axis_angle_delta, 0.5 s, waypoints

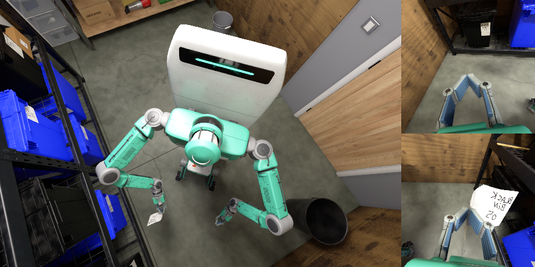R 513 -157 781, 75 41 -53, 47 -88 -1, 1. L 482 235 735, 76 -34 -56, -41 -91 -1, 0. Base. Camera 304 7 2130, -29 -5 -96, -29 96 4

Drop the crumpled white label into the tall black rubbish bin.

right position: 0.0 0.7 0.1; rotation: -0.99 0.05 -0.14 0.5; gripper: 0.0
left position: 0.0 0.6 -0.2; rotation: -0.99 0.07 -0.08 0.5
base: 1.5 8.8 13.2
